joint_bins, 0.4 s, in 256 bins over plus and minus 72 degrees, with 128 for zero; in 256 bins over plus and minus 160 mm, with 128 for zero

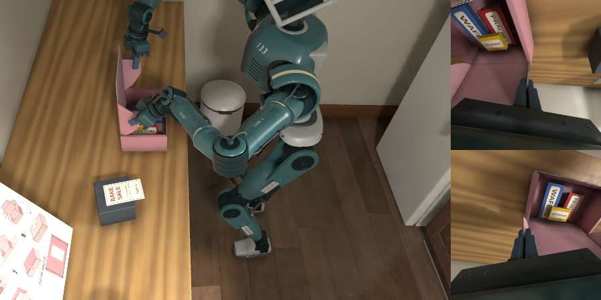R joints 114 26 -118 89 107 -67 32, 526 -108 183, 14 6 -99, -42 91 -1, 2. L joints 98 53 -106 120 54 -52 59, 517 152 167, 62 -26 -74, 39 92 0, 2. Torso joints 378. Base. Camera 391 1154 1227, -12 -64 -76, -99 7 10

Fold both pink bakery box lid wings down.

137 121 116 148 103 143 206 0 114 105 130 135 84 79 198 0 127 128 128 128
